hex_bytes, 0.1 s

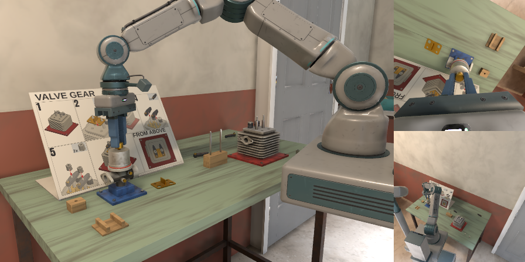R -201 190 748, 1 100 -1, -33 -1 -94, 21. Base. Camera 336, 0 21 98, 100 0 0

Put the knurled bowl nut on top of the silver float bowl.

7FA8038017FE804AAEE64800800800
